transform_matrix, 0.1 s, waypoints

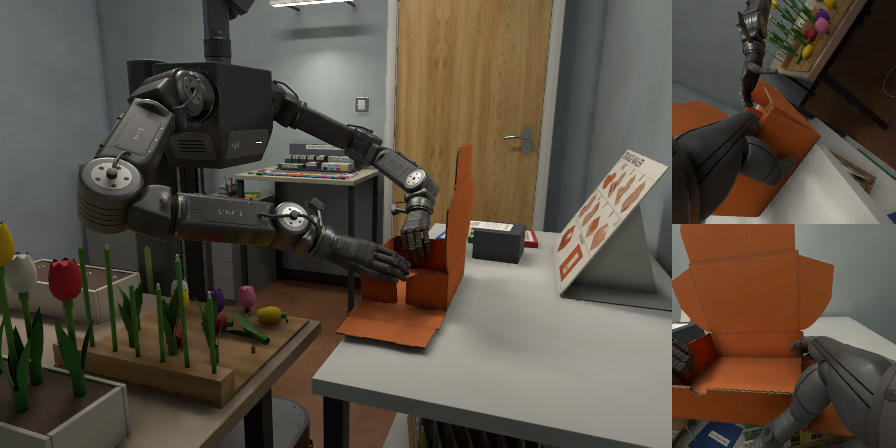R 504 -194 114, 29 67 -68, 96 -25 16, 81, tips 13 -25 94, 18 103 95, 3 104 96, -11 104 93, -24 99 77. L 539 15 72, 22 -22 -95, 14 97 -19, 3, tips 13 -34 102, 17 -50 104, 3 -50 104, -10 -50 102, -24 -51 92. Base. Camera 723 -1075 413, -32 92 -23, 95 33 0
right matrix: 0.068 0.955 0.289 0.504 0.697 -0.252 0.671 -0.194 0.714 0.155 -0.683 0.114; gripper: 0.081; thumb: 0.013 -0.025 0.094; index: 0.018 0.103 0.095; middle: 0.003 0.104 0.096; ring: -0.011 0.104 0.093; little: -0.024 0.099 0.077
left matrix: -0.965 0.145 0.220 0.539 0.097 0.972 -0.215 0.015 -0.245 -0.186 -0.952 0.072; gripper: 0.003; thumb: 0.013 -0.034 0.102; index: 0.017 -0.050 0.104; middle: 0.003 -0.050 0.104; ring: -0.010 -0.050 0.102; little: -0.024 -0.051 0.092
base: 0.000 0.000 0.000

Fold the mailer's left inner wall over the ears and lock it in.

right matrix: 0.074 0.958 0.276 0.494 0.695 -0.248 0.675 -0.193 0.715 0.142 -0.685 0.114; thumb: 0.012 -0.024 0.095; index: 0.018 0.103 0.096; middle: 0.003 0.103 0.096; ring: -0.011 0.103 0.094; little: -0.024 0.101 0.075
left matrix: -0.948 0.130 0.291 0.539 0.087 0.984 -0.157 0.015 -0.307 -0.124 -0.944 0.070; gripper: 0.000; thumb: 0.013 -0.040 0.100; index: 0.017 -0.042 0.102; middle: 0.004 -0.044 0.101; ring: -0.010 -0.047 0.101; little: -0.024 -0.049 0.092
